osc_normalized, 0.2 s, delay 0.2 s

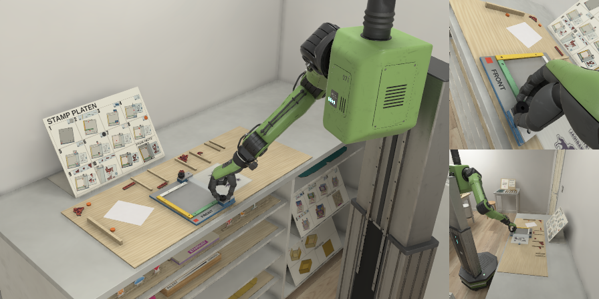R 241 -431 52, 0 4 -100, 89 -45 -2, 19, tips 15 30 124, 24 64 126, 6 65 125, -10 40 65. Base. Camera 803 946 1067, -33 -81 -49, -93 37 2

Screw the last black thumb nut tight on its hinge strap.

[0.000, 0.000, -0.002, 0.007, 0.107, -0.624, 0.93, 0.001, 0.006, -0.006, 0.000, 0.000, 0.000, 0.000, 0.000, 0.000, 0.000, 0.000, -0.017, 0.000, 0.000, 0.000]
